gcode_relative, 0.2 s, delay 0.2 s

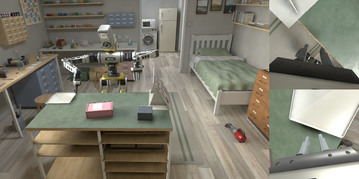R 476 -334 882, 25 -16 -96, -87 -47 -15, 30. L 368 292 961, 26 0 -97, 49 -86 13, 41. Base. Camera 2218 257 1704, -91 0 -42, 2 100 -3

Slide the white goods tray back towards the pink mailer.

T1 G91 G1 X-28.3 Y-35.2 Z0.2 A3.1 B3.2 C-7.8 S21.3
